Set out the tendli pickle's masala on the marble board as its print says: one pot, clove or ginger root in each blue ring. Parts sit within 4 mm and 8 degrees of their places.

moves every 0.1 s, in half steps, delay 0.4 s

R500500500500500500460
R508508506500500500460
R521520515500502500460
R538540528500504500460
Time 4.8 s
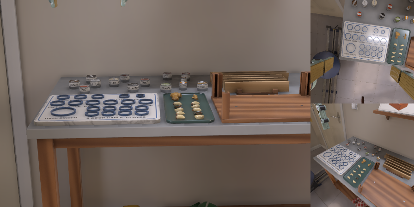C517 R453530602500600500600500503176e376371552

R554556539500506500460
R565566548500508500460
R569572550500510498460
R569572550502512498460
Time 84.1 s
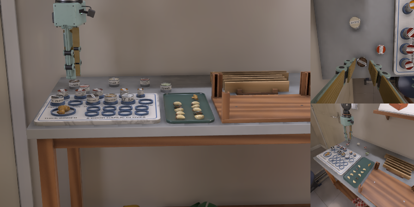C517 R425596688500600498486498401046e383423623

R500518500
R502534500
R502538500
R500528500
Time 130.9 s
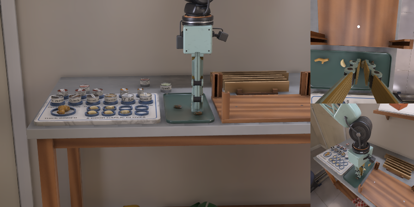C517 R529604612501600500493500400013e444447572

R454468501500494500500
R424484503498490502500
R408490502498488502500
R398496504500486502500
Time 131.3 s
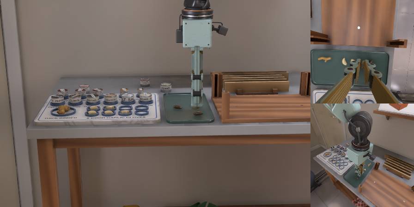C517 R529598612501600500493500400013e443444572

R396500504500484502500
R398498504498484502500
R398500504498486504500
R398502504498486504500
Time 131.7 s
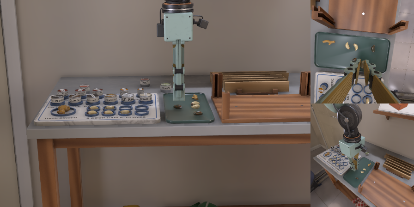C517 R510595613502600500502500400013e433429573

R402506502500486504500
R418514503500488504500
R440520500
R468522502498498506500
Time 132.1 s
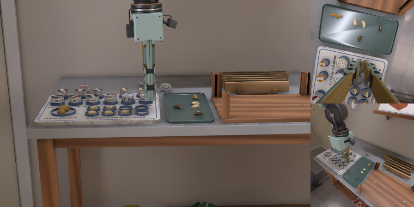C517 R489595613502600500512500401013e424418576

R488518501
R500514500
R502514498
hold
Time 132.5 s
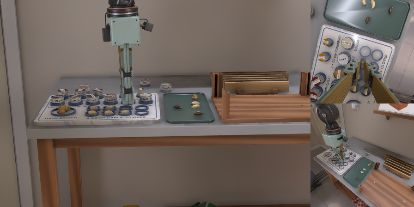C517 R476598613502600500518500402013e420415578

hold
hold
hold
R500500500500500500505
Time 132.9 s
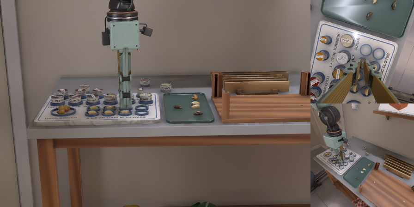C517 R476601613500600500518500402012e421417579

hold
hold
hold
R500496500
R500486500
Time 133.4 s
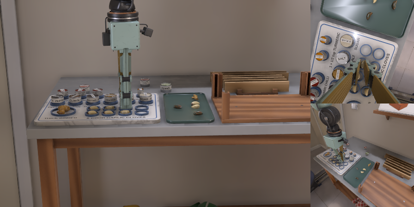C517 R476601613500600500518500402018e421417579

R514476503500498500500
R536474506500494500500
R566480508500490500500
R590490509500486500500
R605496512500484500500
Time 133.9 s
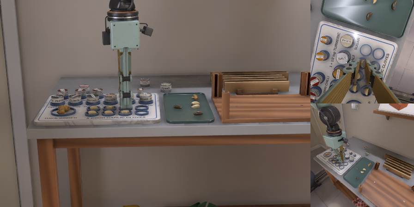C517 R476599613500600500518500402018e420416579

R611500515502482498500
R609500513502482498500
R609500513502482496500
R607504513500484496500
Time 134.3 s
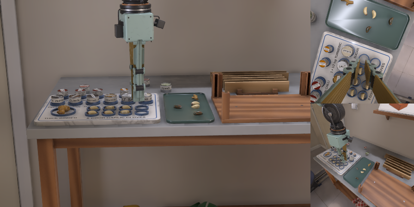C517 R490596615500600499526500403018e426422577

R599506512500486496500
R583510511502488496500
R560514508502492494500
R536512504502496494500
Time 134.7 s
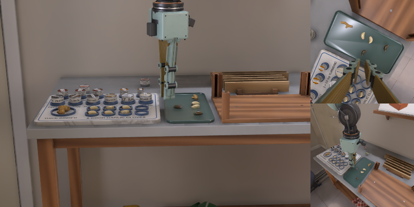C517 R513595618498600500538500407018e436436576

hold
hold
hold
hold
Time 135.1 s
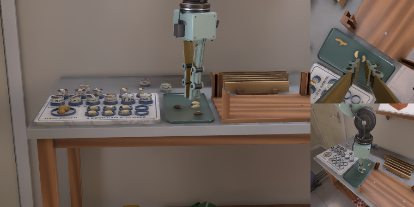C517 R528597620498600500545500411018e442447576

R500518500
R498532500
R498538500
R500526500
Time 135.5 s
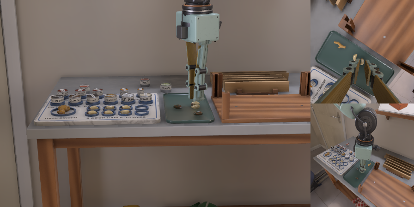C517 R529598620500600500545500411018e442446576

R500512500
hold
hold
hold
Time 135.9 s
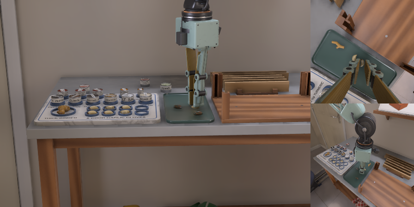C517 R529603620500600500545500411018e444450577

R500500500500500500493
hold
hold
hold
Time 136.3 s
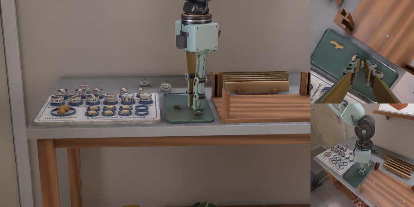C517 R529604620500600500545500411018e444450577

R500496500
R500476500
R496456500
R479452491500504500500
